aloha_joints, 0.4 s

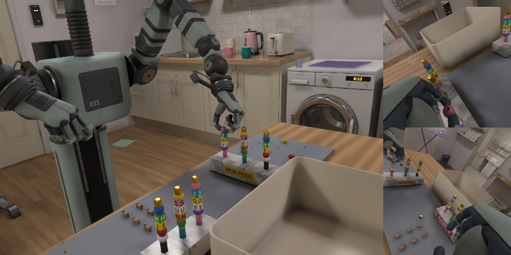R joints 130 70 75 103 66 -27 -63, 472 -275 220, -14 32 -94, 91 41 1, 18, tips 14 18 91, 14 61 91, 6 37 62, -8 34 55. L joints 147 2 2 109 -16 -5 15, 539 104 128, -10 -41 -91, -99 0 11, 7, tips 14 -24 91, 15 -51 92, 5 -37 57, -9 -34 51. Torso joints 642. Base. Camera 1003 -509 410, -65 69 -32, 74 67 -8
[2.561, 0.038, 0.042, 1.903, -0.281, -0.080, 0.268, 0.09, 0.014, -0.024, 0.091, 0.015, -0.051, 0.092, 0.005, -0.037, 0.057, -0.009, -0.034, 0.051, 2.271, 1.230, 1.311, 1.794, 1.154, -0.468, -1.096, 0.22, 0.014, 0.018, 0.091, 0.014, 0.061, 0.091, 0.006, 0.037, 0.062, -0.008, 0.034, 0.055, 0.642, 0.000, 0.000, 0.000]

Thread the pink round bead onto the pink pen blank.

[2.562, 0.038, 0.042, 1.903, -0.281, -0.081, 0.268, 0.18, 0.014, -0.018, 0.091, 0.014, -0.058, 0.092, 0.005, -0.037, 0.058, -0.009, -0.034, 0.051, 2.271, 1.230, 1.310, 1.795, 1.154, -0.468, -1.096, 0.22, 0.014, 0.019, 0.091, 0.014, 0.061, 0.091, 0.006, 0.037, 0.062, -0.008, 0.034, 0.055, 0.642, 0.000, 0.000, 0.000]
